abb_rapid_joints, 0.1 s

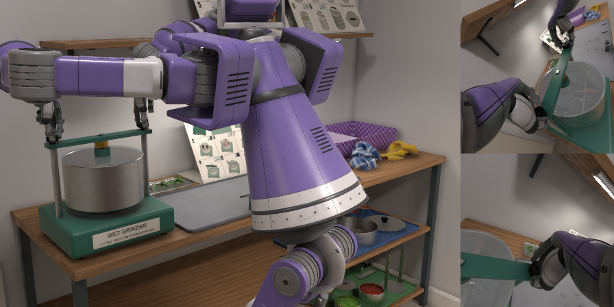R joints 129 15 -108 109 75 -95 128, 470 -21 312, 0 0 -100, 81 -59 0, 27, tips 10 23 124, 25 63 126, 6 67 126, -10 41 57. L joints 118 62 -98 92 113 -57 -33, 529 241 313, 0 0 -100, -55 84 0, 25, tips 25 -27 124, 24 -69 125, 4 -66 125, -10 -42 57. Torso joints 480. Base. Camera -653 978 610, 60 -76 -26, -78 -62 0
T_ROB_R: MoveAbsJ [129.5,15.2,-108.0,109.0,74.7,-95.0,128.1], vmax, fine, tool0;
T_ROB_R: g_MoveTo 26.8;
T_ROB_R: Set_thumb [9.9,23.2,124.0];
T_ROB_R: Set_index [24.9,63.1,125.5];
T_ROB_R: Set_middle [5.9,66.9,126.1];
T_ROB_R: Set_ring [-9.9,41.3,57.0];
T_ROB_L: MoveAbsJ [118.0,61.8,-98.2,91.7,113.3,-56.6,-33.0], vmax, fine, tool0;
T_ROB_L: g_MoveTo 25.2;
T_ROB_L: Set_thumb [25.1,-27.3,124.2];
T_ROB_L: Set_index [23.8,-68.9,125.4];
T_ROB_L: Set_middle [4.2,-66.0,125.4];
T_ROB_L: Set_ring [-10.0,-41.8,56.8];
Set_torso [480.4];
Set_base [0.0,0.0,0.0];

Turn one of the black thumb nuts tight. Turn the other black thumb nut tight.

T_ROB_R: MoveAbsJ [130.0,21.2,-108.5,115.2,67.8,-86.2,114.2], vmax, fine, tool0;
T_ROB_R: g_MoveTo 31.0;
T_ROB_R: Set_thumb [10.4,20.2,124.0];
T_ROB_R: Set_index [24.9,67.6,125.5];
T_ROB_R: Set_middle [5.4,70.4,126.1];
T_ROB_R: Set_ring [-9.9,41.2,58.1];
T_ROB_L: MoveAbsJ [119.0,61.7,-97.6,91.7,113.5,-58.2,-32.5], vmax, fine, tool0;
T_ROB_L: g_MoveTo 28.8;
T_ROB_L: Set_thumb [24.2,-23.9,124.1];
T_ROB_L: Set_index [23.8,-73.0,125.4];
T_ROB_L: Set_middle [4.2,-69.4,125.3];
T_ROB_L: Set_ring [-10.1,-41.7,57.0];
Set_base [0.1,0.1,0.0];
